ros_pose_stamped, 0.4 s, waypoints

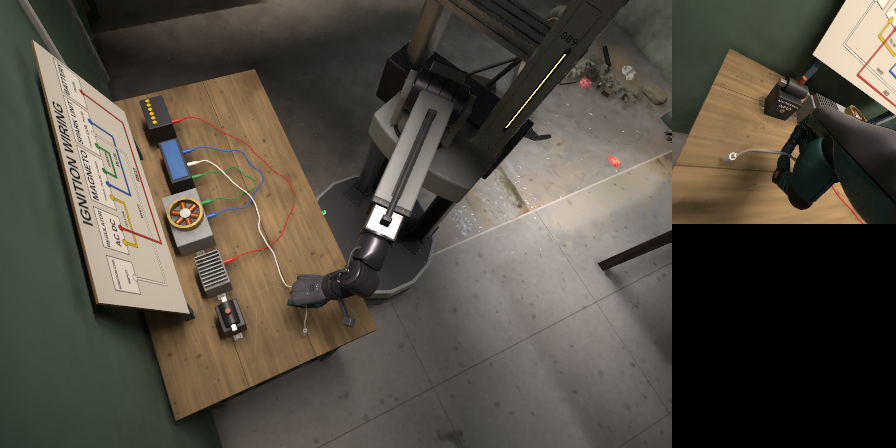R 617 84 933, 1 3 -100, 64 -77 -2, 0, tips 18 40 104, 20 51 102, 7 32 70, -8 28 65, -17 31 57. Base. Camera 847 199 2019, -39 -18 -91, -66 74 14
pose: {position: {x: 0.6173, y: 0.0842, z: 0.9326}, orientation: {x: -0.940, y: -0.342, z: -0.009, w: 0.014}}
gripper: {position: 0.0000}
thumb: {thumb_x: 0.0176, thumb_y: 0.0401, thumb_z: 0.1036}
index: {index_x: 0.0201, index_y: 0.0508, index_z: 0.1018}
middle: {middle_x: 0.0068, middle_y: 0.0320, middle_z: 0.0703}
ring: {ring_x: -0.0076, ring_y: 0.0279, ring_z: 0.0650}
little: {little_x: -0.0168, little_y: 0.0310, little_z: 0.0567}
base: {forward: 0.0000, left: 0.0000, turn_left: 0.000}

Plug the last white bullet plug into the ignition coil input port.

pose: {position: {x: 0.6145, y: 0.0792, z: 0.9318}, orientation: {x: -0.944, y: -0.330, z: -0.004, w: 0.011}}
thumb: {thumb_x: 0.0183, thumb_y: 0.0462, thumb_z: 0.1005}
index: {index_x: 0.0217, index_y: 0.0455, index_z: 0.0981}
middle: {middle_x: 0.0067, middle_y: 0.0318, middle_z: 0.0699}
ring: {ring_x: -0.0081, ring_y: 0.0284, ring_z: 0.0635}
little: {little_x: -0.0165, little_y: 0.0311, little_z: 0.0571}
base: {forward: 0.0001, left: 0.0000, turn_left: 0.000}
